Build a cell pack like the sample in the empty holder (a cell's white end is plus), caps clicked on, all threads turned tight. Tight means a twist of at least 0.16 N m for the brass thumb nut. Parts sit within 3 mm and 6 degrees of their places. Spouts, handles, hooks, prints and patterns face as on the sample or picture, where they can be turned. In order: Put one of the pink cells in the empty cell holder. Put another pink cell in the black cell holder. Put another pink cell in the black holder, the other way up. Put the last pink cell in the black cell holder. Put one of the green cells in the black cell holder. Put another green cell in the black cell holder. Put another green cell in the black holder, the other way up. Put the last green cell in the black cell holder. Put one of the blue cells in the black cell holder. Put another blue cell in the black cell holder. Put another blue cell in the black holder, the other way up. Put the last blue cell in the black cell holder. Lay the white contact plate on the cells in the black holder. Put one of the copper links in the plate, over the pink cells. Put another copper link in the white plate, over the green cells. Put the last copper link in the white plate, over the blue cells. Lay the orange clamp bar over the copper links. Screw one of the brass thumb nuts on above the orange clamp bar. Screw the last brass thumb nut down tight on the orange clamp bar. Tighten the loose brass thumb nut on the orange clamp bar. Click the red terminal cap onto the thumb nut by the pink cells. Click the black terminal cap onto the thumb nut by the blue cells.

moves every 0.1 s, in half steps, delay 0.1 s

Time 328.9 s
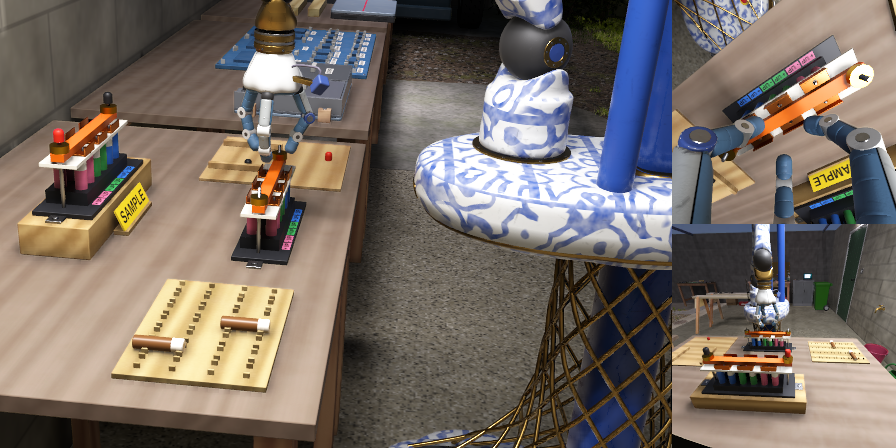C523 R482604571500600500417500445045t500470646i526516647m474515647e544490577

R503500542500396497500
R504500543500394497500
R504500543500394500500
R504500543500392500500e504496527
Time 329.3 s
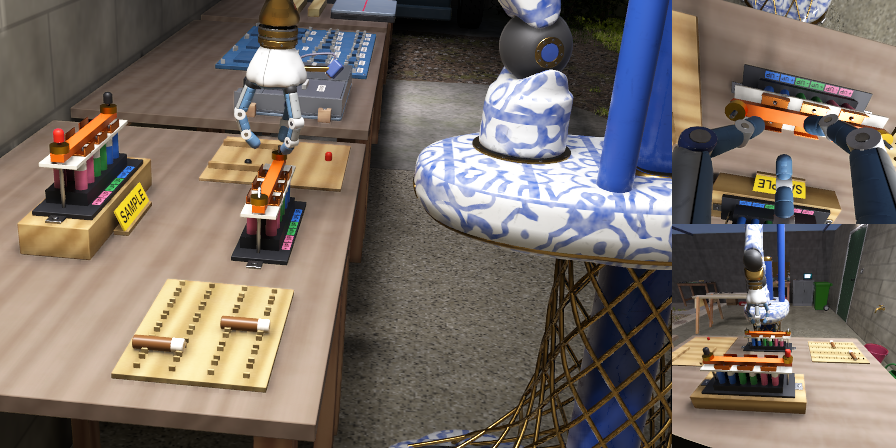C523 R483604580500600500480500402045t500470646i526516647m474515647e544489585

R504500543502394499500
R504504543502394499500
R504508540500394500500
R505514535500394500500
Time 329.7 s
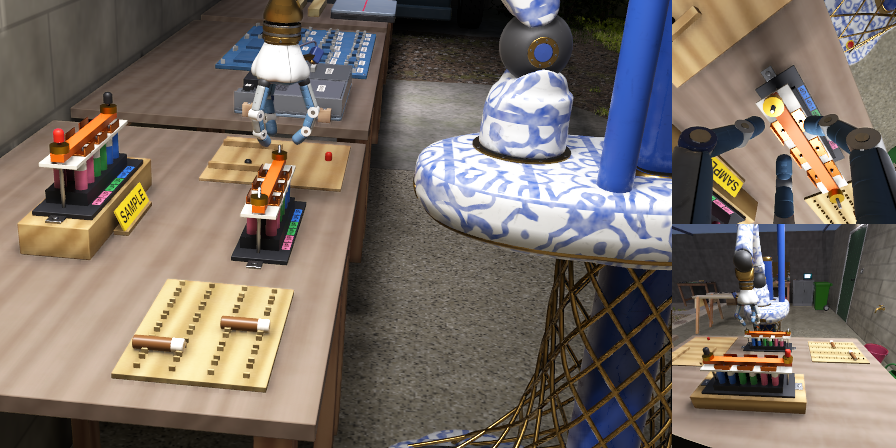C523 R483605590500600500556500417045t500470646i526516647m474515647e545489591

R503524523502394499500
R501532514502398499500
R501530507500414500500
R501524502500436500500
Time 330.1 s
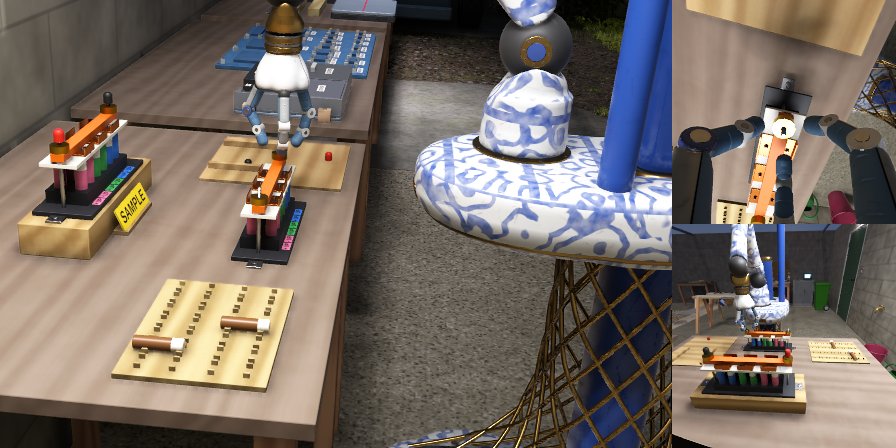C523 R484611593500600500597500476045t500470646i526516647m474515647e541491597

R500514500500464500500
hold
hold
hold
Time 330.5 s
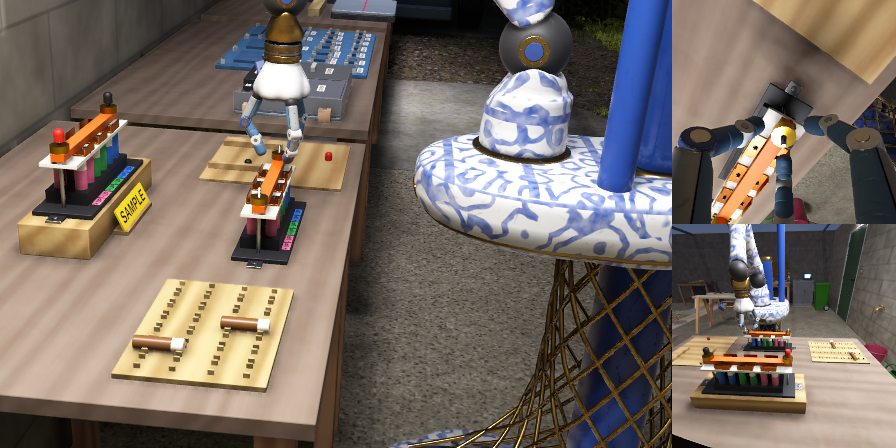C523 R484613593500600500600500492045t500470646i526516647m474515647e540492599

R500500500t500504500i495497499m505497499e499502511
R500502500e499502514
R500502503500502500500t500504501i495497500m505497500
Rt500504500i496497500m504498500
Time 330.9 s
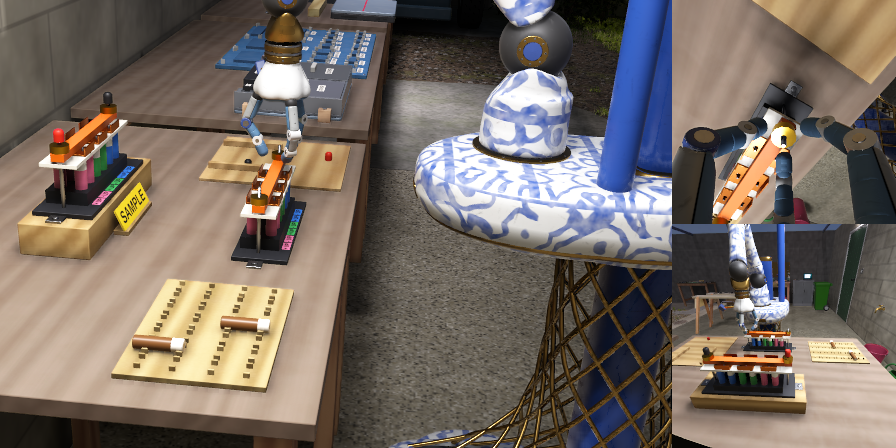C523 R484613593500600500600500492037t500473646i523513646m478513646e540492600

R500502500500502500500t500505500i496497500m504498500
R500500500500510500500t500505500i495497500m504497500
R500500500500548500500t500505500i495498500m504498500
R500500500500588500500t500505500i495498500m504498500
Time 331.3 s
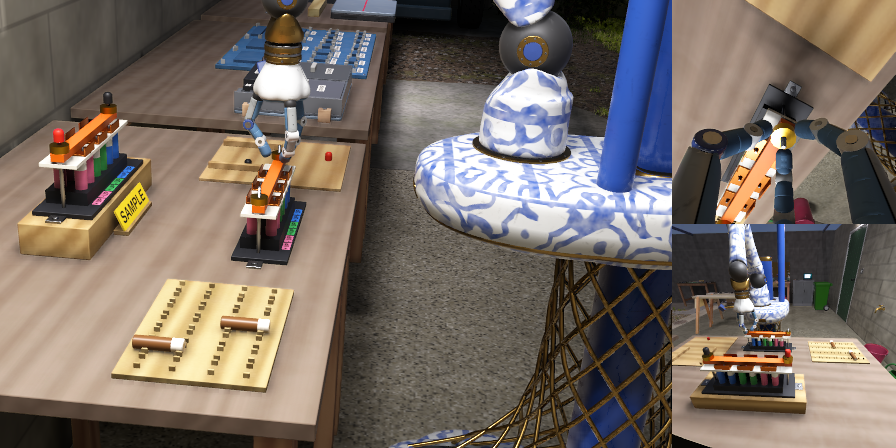C523 R484613594500600500597500476024t500479647i517510647m483510647e539492599

R500500500500606500500t500505500i498499500m504498500
R500500500501608502500t500503498i496497497m503497498
R500500500501610502500t500510495i487493493m511492493
R501500502500612500500t500516492i480489488m518487488
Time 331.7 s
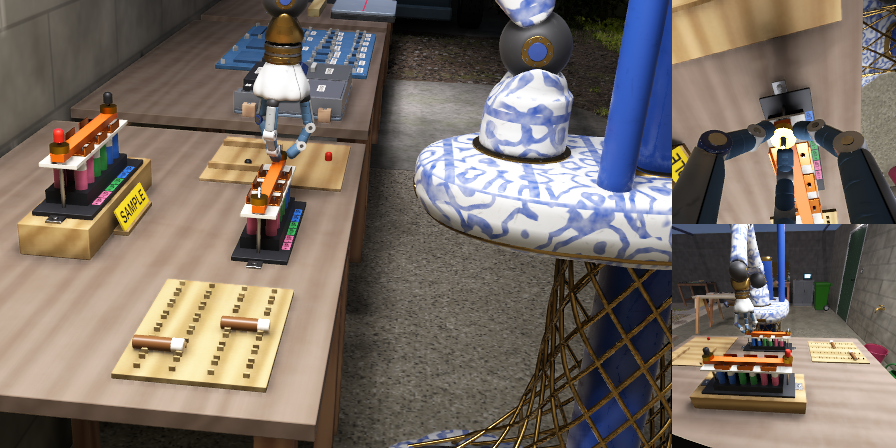C523 R484614593500600500559500419021t500481647i516509647m485510647e539492595

R500500503498612501500t500517491i479488487m520487487
R500498503501610502500m519487488
R501498502501612502500i481487488m519486488
R501498502500612500500t500515492
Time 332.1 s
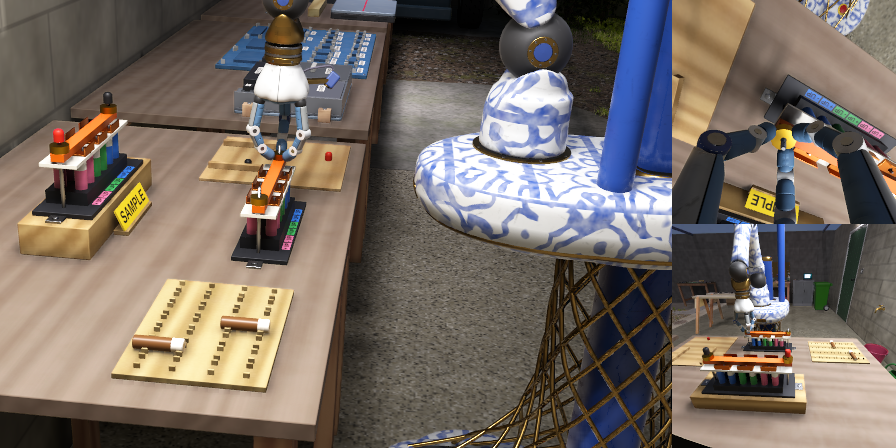C523 R484614593500600500469500405019t500483646i514509646m486510646e539492589

R501498502498610501500e498502468
R501498502498612501500
R501498502501612502500
R501498502500612500500
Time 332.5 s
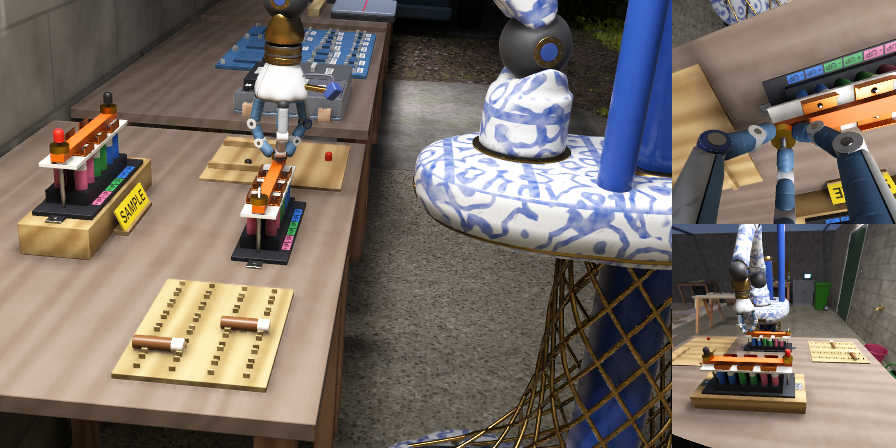C523 R483614593500600500409500458019t500482646i514509646m486510646e539492582

R501498502500612500500
R501498502501612502500
R501498502501612502500
R501498502500610503500t500516492m517485488
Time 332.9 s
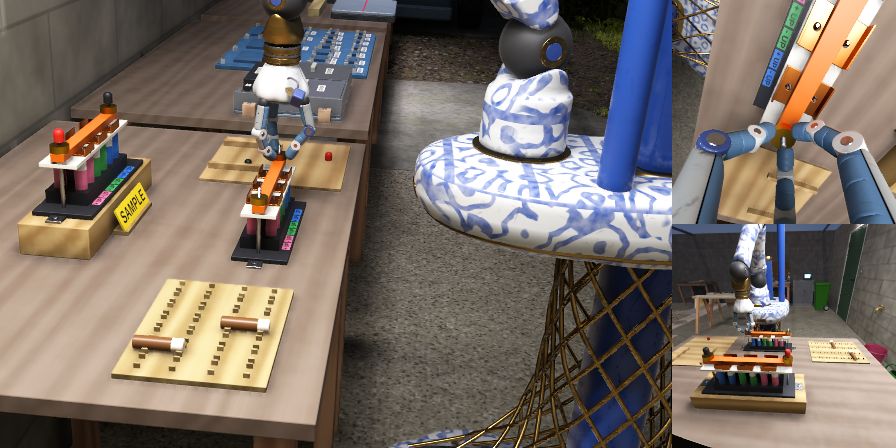C523 R483614593500600500408500539019t500482646i515509646m486510646e538494577

R501498502498610501500
R503498500500610500500
R502498499501612502500e498512460
R500498500501610502500
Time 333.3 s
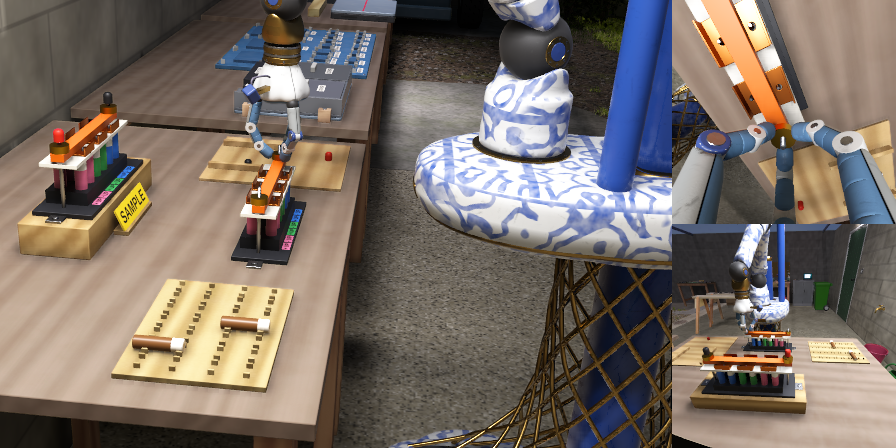C523 R483614593501600500466500594019t500482646i514509646m486509646e537496570

R500498500500612503500
R500498500500612503500
R500498500501610502500
R500498500501612502500e497524456
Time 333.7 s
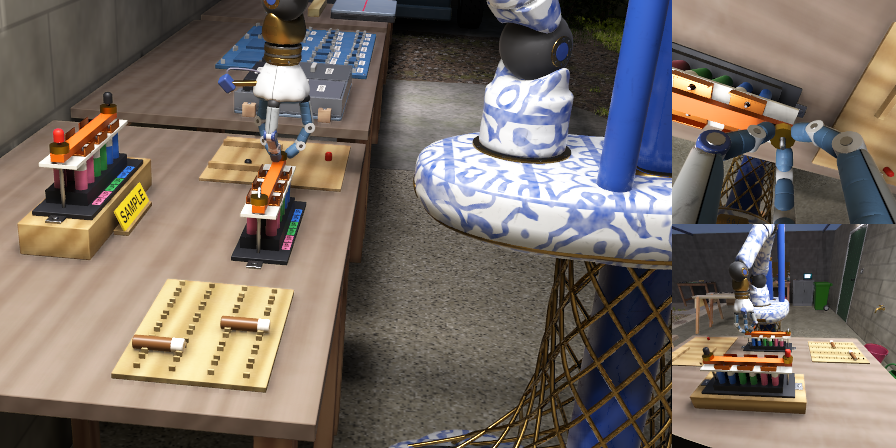C523 R484614593500600500546500589019t500482646i514508646m486509646e537499562

R500498500500612503500
R500498500500610503500
R497498500498610501500
R497498500501610502500
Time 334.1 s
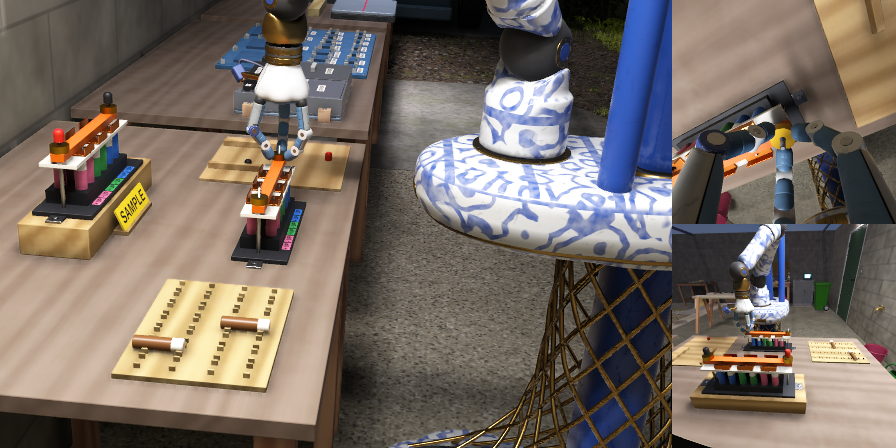C523 R484615593500600499593500536019t500482646i514509646m485509646e536503555

R498498501501610502500
R498498501500604503500e494532458
R498496501498566501500
hold
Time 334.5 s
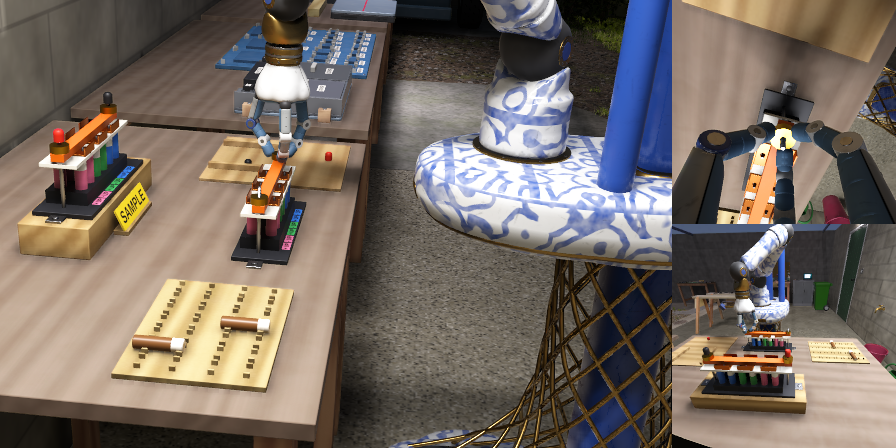C523 R484615593500600499591500458019t500482646i514509646m486509646e535510546

Ri481487488m517484488
hold
R500500500500500500500
hold
hold
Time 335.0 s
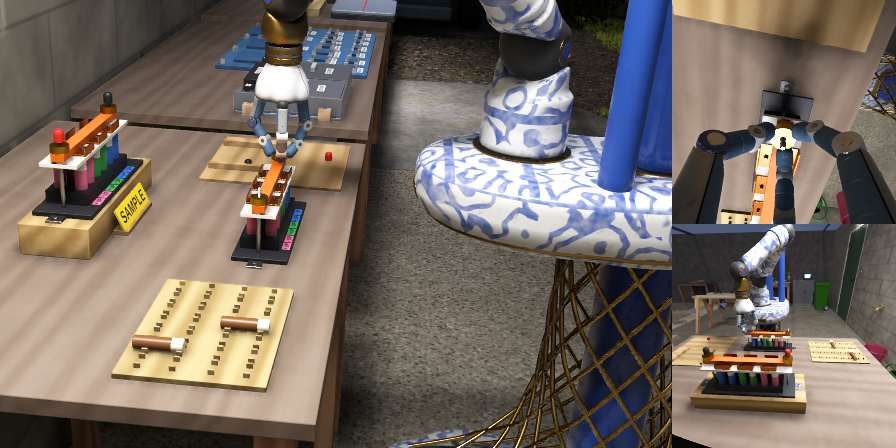C523 R484615593500600499590500456019t500482646i514508646m486509646e535510546

hold
R498498501t500514493i484489490m515488490
R498496501t500506497i493495496m506494496
R498496501503500500500t500499500i501500500m499500500
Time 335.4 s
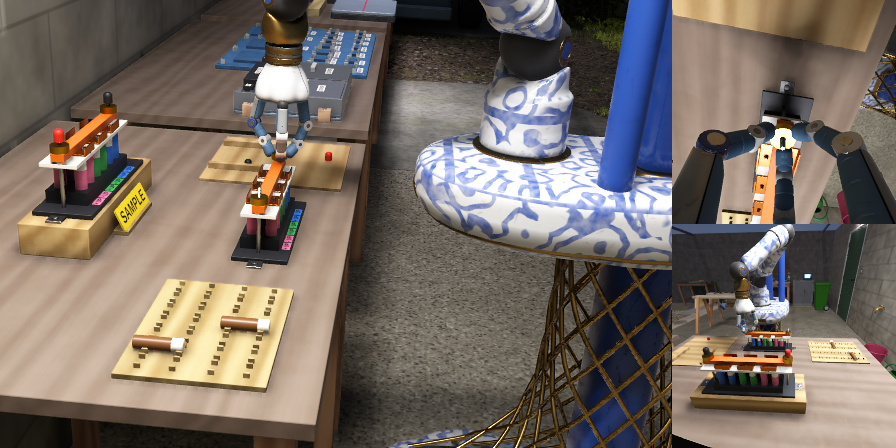C523 R484615593500600499590500456019t500481646i514509646m485509646e535510546

R498496501503498500500t500499500i501500500m499500500
R498496501500488500500t500498500i501500500m499500500
R500496503499472498500t500498500i501500500m499500500
R501496502499442498500t500496500i503501499m496502499
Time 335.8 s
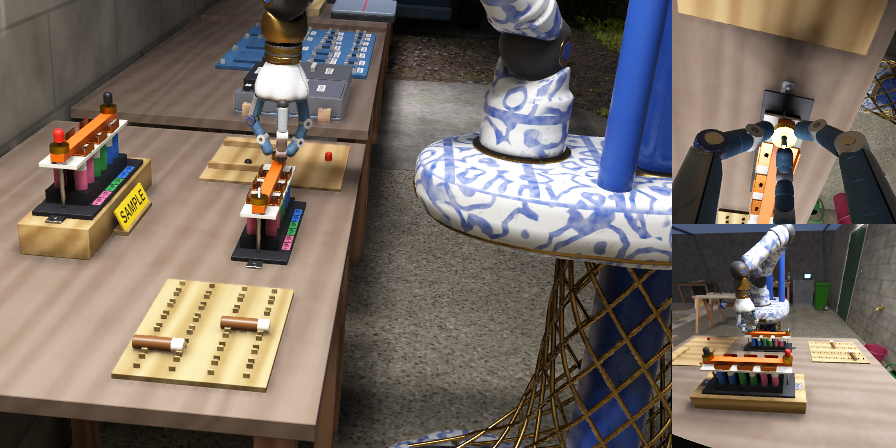C523 R484614593500600500592500461024t500479646i517511647m483510646e535510546

R500498500502414499500t500491500i510505499m490505499
R501500502502400499500i509504500m491505500
R501500502500398497500i506503500m494503501
R501500502500398497500m498501501e504478533
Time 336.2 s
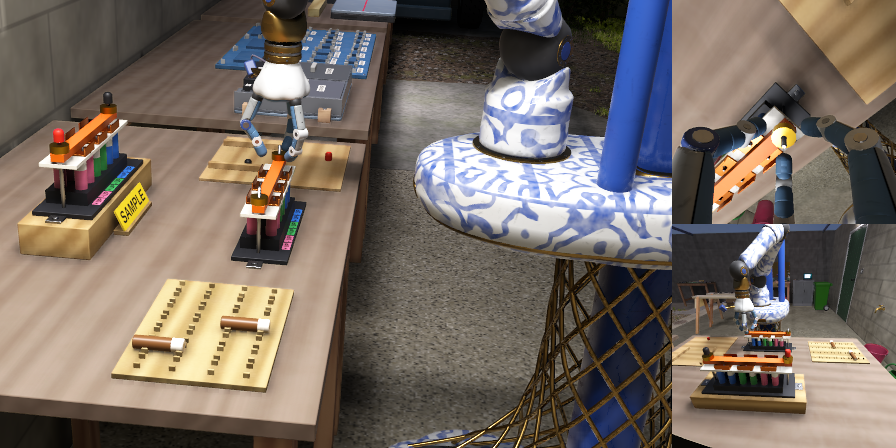C523 R484614593500600500595500532043t500471646i525514646m474515646e536503554

R500500500500396500500
R502500499499398498500
R500498500500398497500
R498498501502400499500
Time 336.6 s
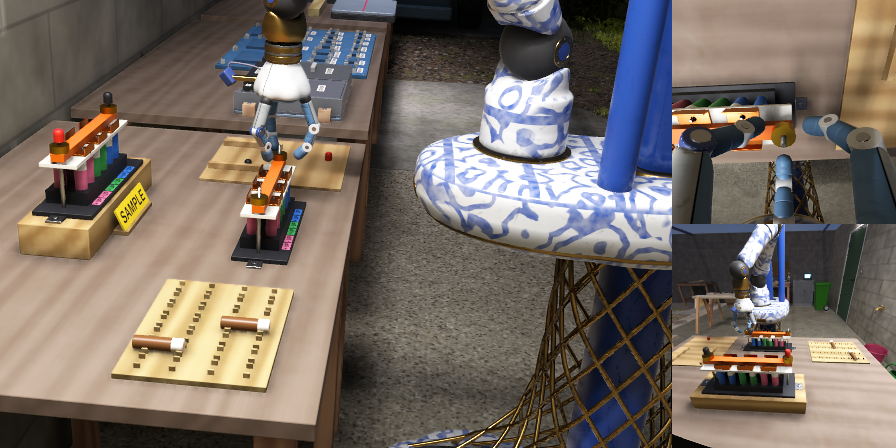C523 R484614593501600500545500589044t500470646i526515646m474515647e537499562

R500500500500408500500
R500500500500442500500
R500498500500478500500
hold
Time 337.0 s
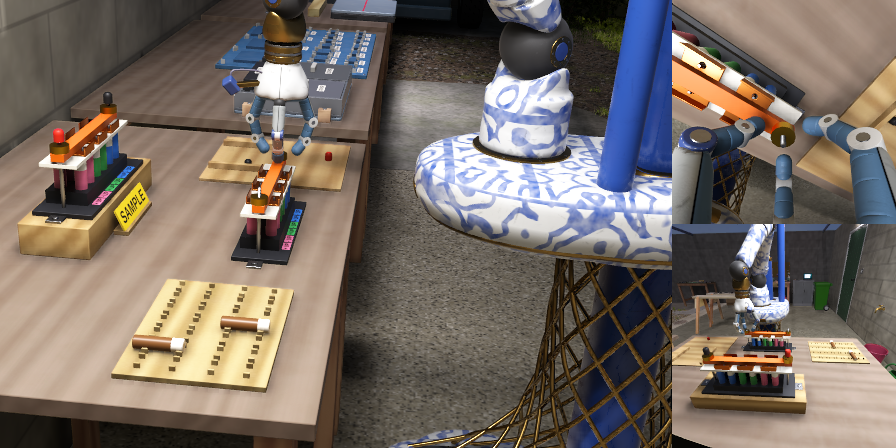C523 R483614593500600500502500600044t500470646i526515646m474515647e538496566

hold
R501502502t500502500i498499500m503499500
R500504500t500504500i496498500m505497500
R500504500
R500502500500502500500t500504501i496498501m505497500
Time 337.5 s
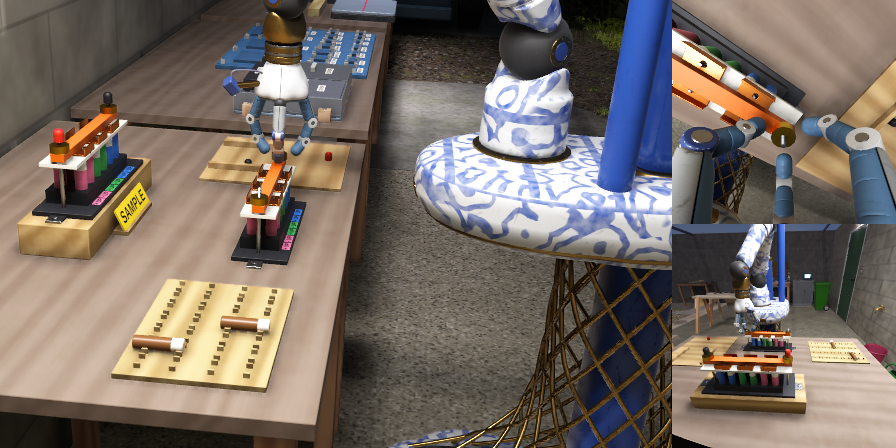C523 R484614593500600500502500600038t500473646i524514646m477513647e538497566

Rt500504501i496498501m505497500
R500500500500506500500t500505500i496498500m505497500
R500500500500522500500t500506500i495497500m505497500
R500500500500538500500t500506500i495497500m505497500e496510480
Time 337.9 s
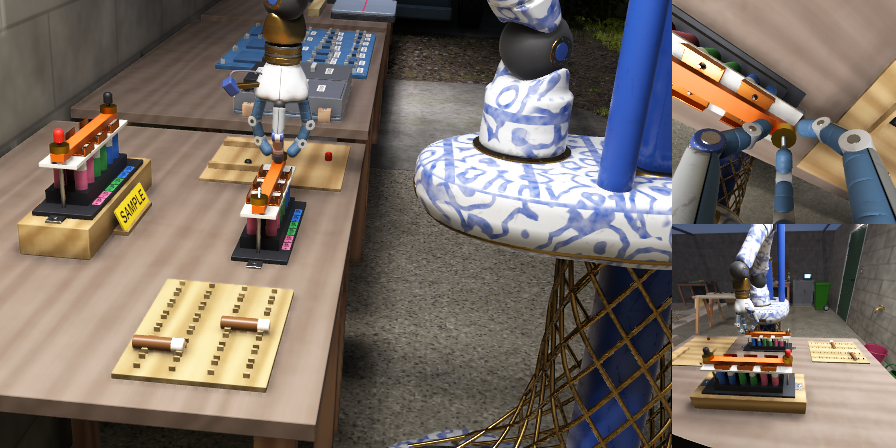C523 R484614593500600500506500600027t500478647i519511647m483510647e537497566

R500500500500546500500t500505500i495497500m505497500
R500502500500548500500t500502499i498499499m502498499
R500502500500548500500t500508496i488494494m510492494
R500502500500548500500t500515492i479490487m518487487
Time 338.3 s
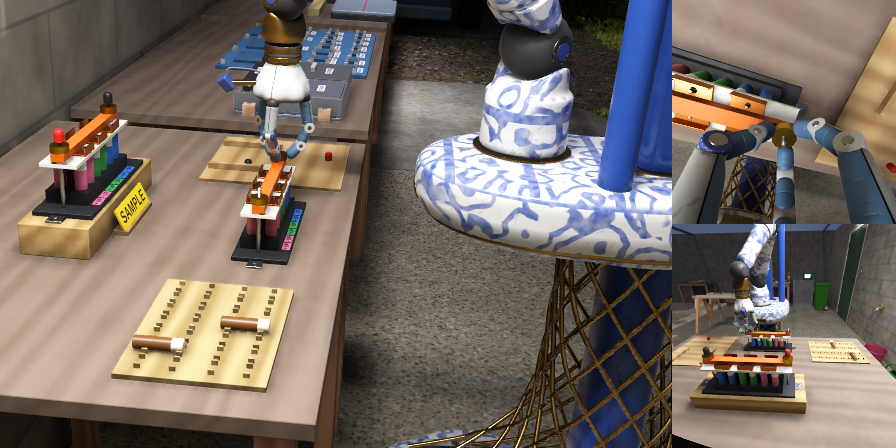C523 R484614593500600500535500594022t500481647i518509648m485510648e537499562

R499500498501546502500t500520489i474487483m523483483
R497500500500548503500t500519490i475488484m521483484
R498498501500548503500
R498498501500546500500t500518491m520482485
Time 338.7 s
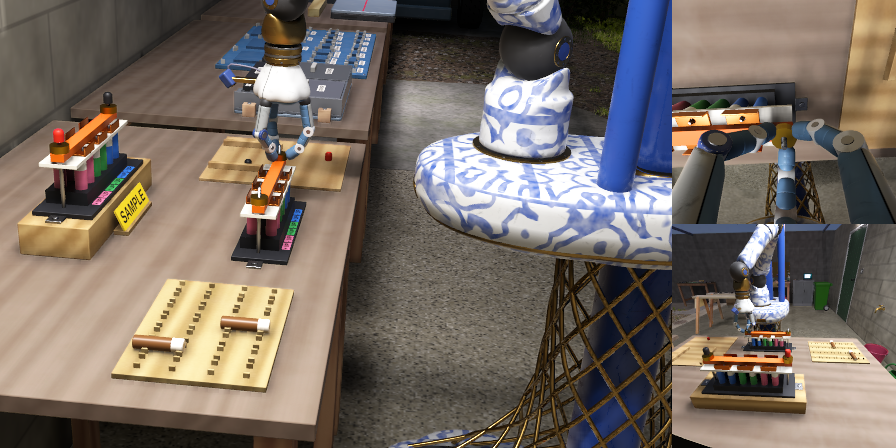C523 R484615593500600500569500572018t500483646i516509646m487511646e536501558

R500498500500548500500i476488485
R500498500500548500500
R498498501501548502500
R498498501501548502500
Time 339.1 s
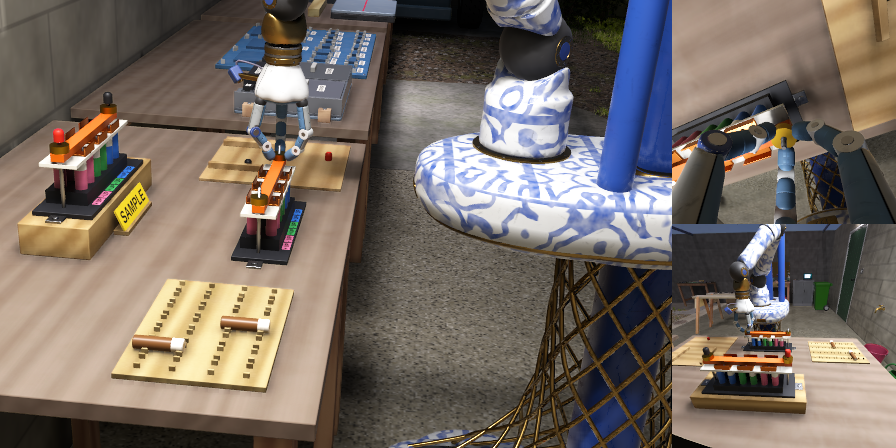C523 R484615593501600500590500544018t500482646i515508646m487510646e536503554

R500498500498546501500m520481484
R498498501498548501500
R497498500501548502500
R499498498501546502500
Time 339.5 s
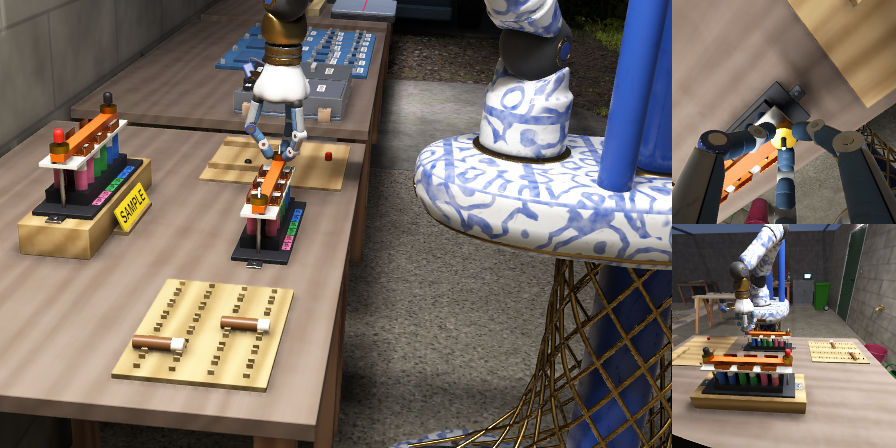C523 R484615593500600499600500510018t500482646i515509646m487510646e536506551

R498498501500546500500
R498498501500548500500i476489485m519480485e495518478
R498498501501548502500
R498498501500548503500
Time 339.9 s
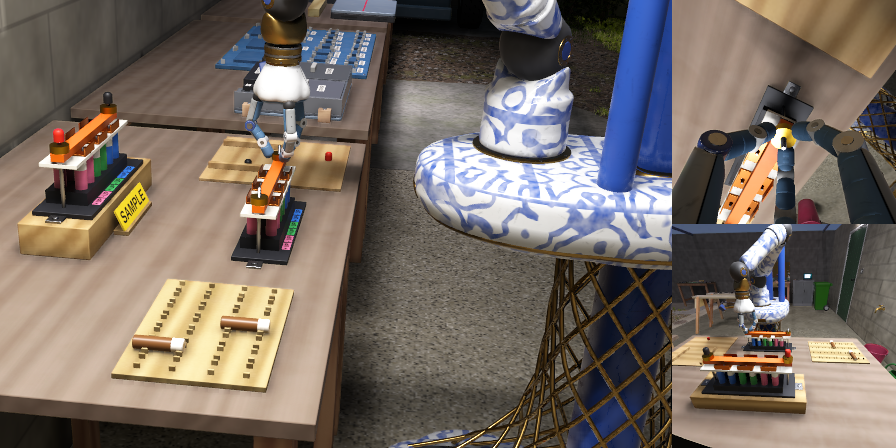C523 R484615593500600500597500475018t500482646i515509646m487510646e535509547

R498498501498548501500
R498498501500544500500
R498498501500528500500
hold
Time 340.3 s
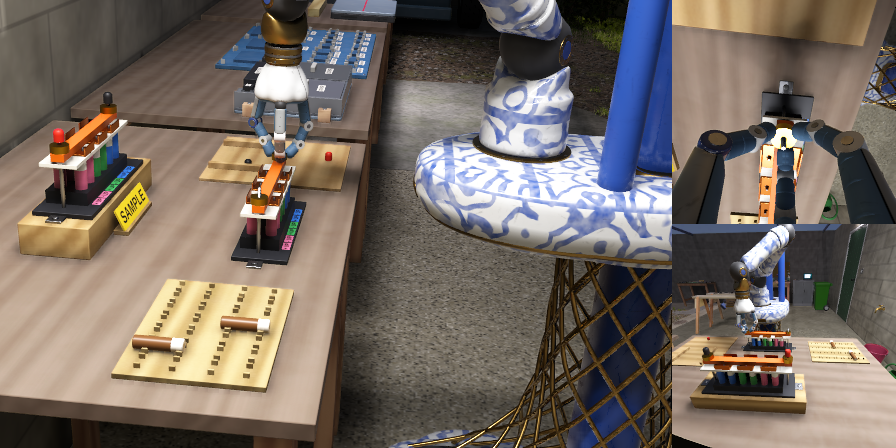C523 R484615593500600500584500445018t500482646i515509646m487509646e534511544

hold
Rt500514493i481492490m515484489
R500496500t500505498i493497497m505494497
R500496500501500502500t500499500i501500500m499500500
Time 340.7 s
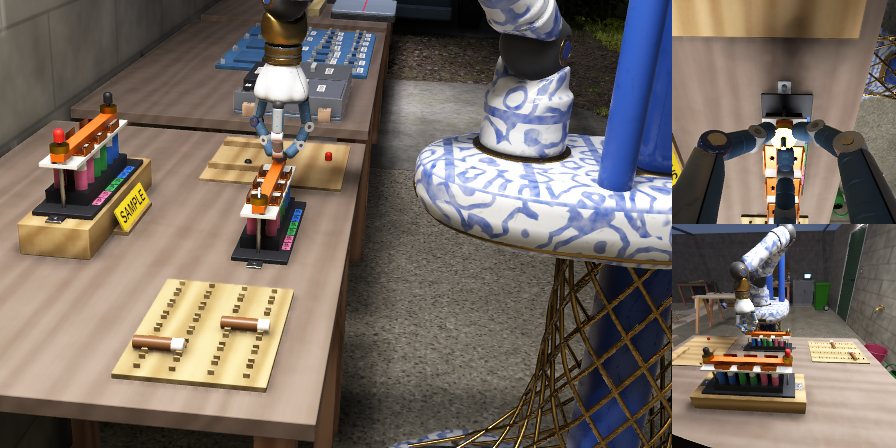C523 R484615593500600499582500443019t500482646i516509646m486510646e534511544

Rt500499500i501501500m499501500
R500496500500490500500t500498500i501501500m499500500
R500496500499472498500t500498499i501501499m498500499
R500496500500438497500t500495499i504502499m494502499
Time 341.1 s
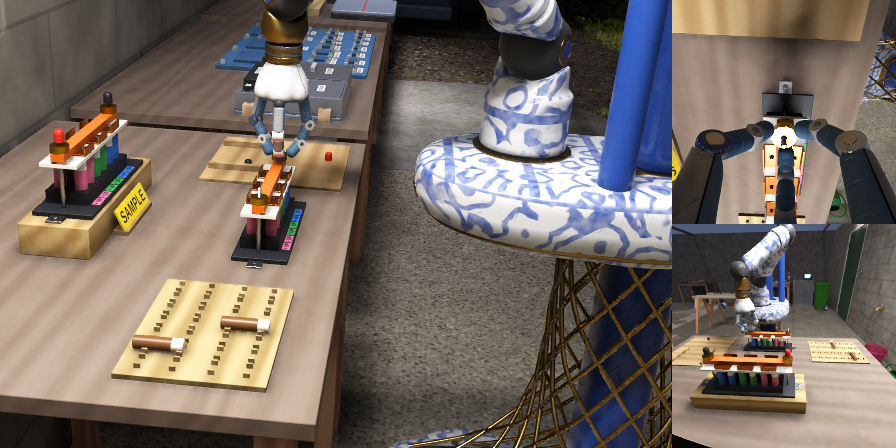C523 R484614593500600500585500448024t500480647i518511647m485511647e535511544

R501498502502408499500t500491500i509505499m490505500e506478526
R501500502502394499500i508504500
R501500502502390499500i505503501m494502501
R498500501500390497500
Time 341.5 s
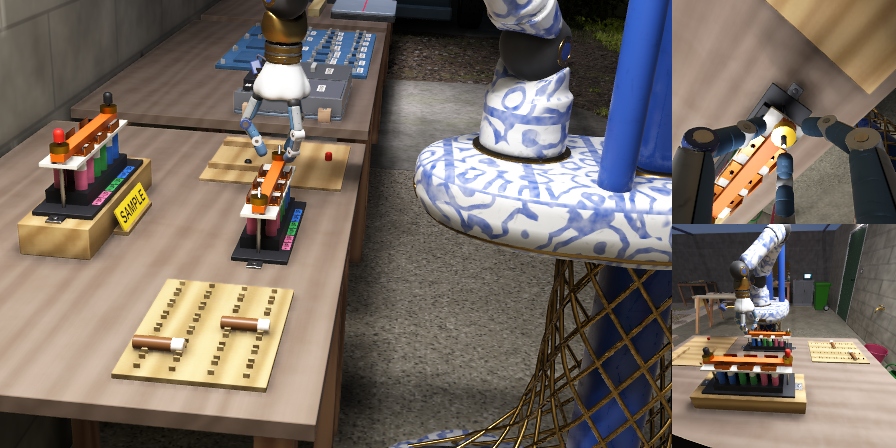C523 R484614593500600500599500513042t500471646i525514646m476515646e536506550

R500500500500390497500m499500500
R500498500500392497500
R501498502500390500500
R500500500499390498500
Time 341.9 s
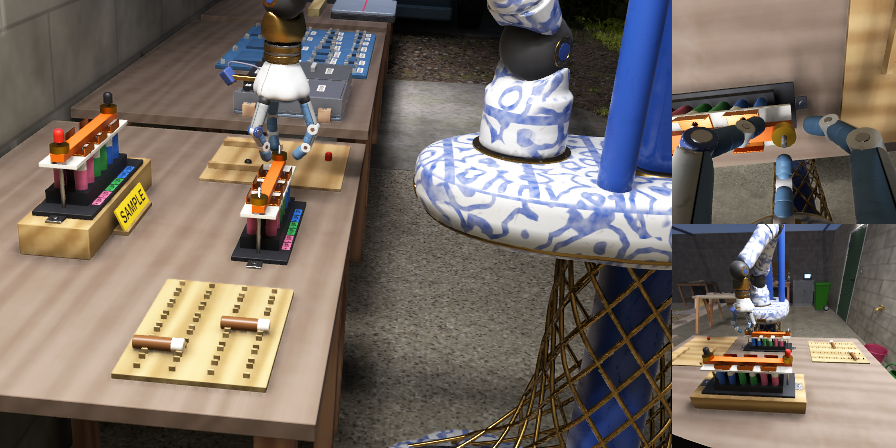C523 R484614593500600500550500587044t500470646i526515647m474515647e537499561

R500500500500388497500e502484532
R500500500502390499500
R500500500499390498500
R501498502499392498500
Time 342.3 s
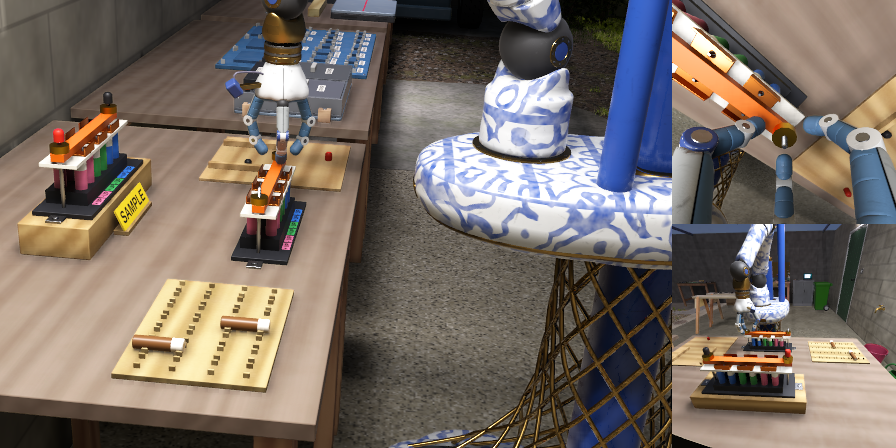C523 R484614593500600500470500595044t500470646i526515647m474515647e538496569

R501498502500390497500
R500500500502390499500
R500500500500390500500
R500500500499392498500e503494526
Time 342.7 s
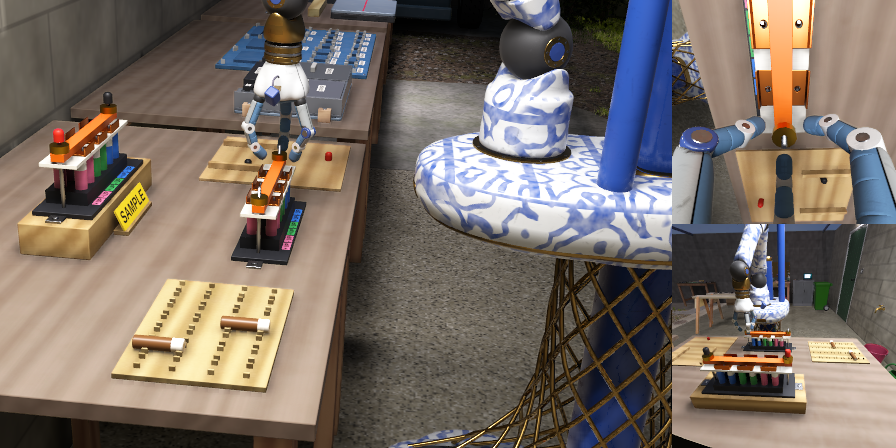C523 R484614593500600501414499551044t500470646i526515647m474515647e538494574

R500500500500390497500
R500500500500390497500
R500498500500390497500
R500498500500390500500
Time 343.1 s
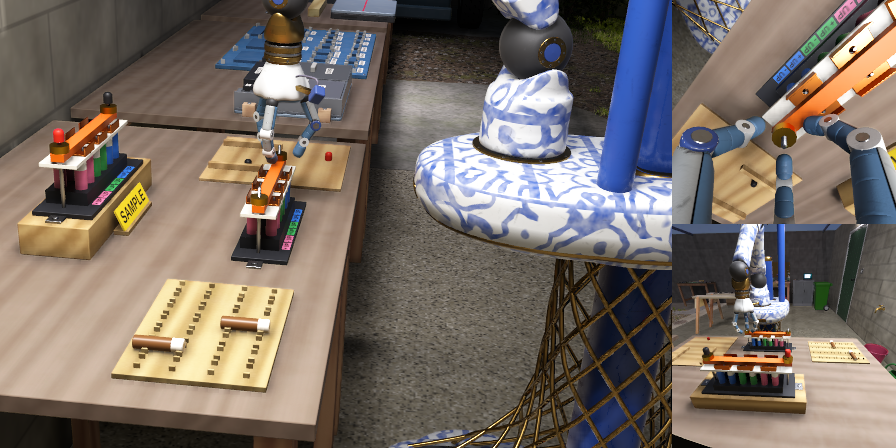C523 R484613593500600500407500462044t500470646i526515647m474515647e539492582

R500500500500390500500
R501500502500390497500
R500500500500390497500
R500500500500390500500e501498520
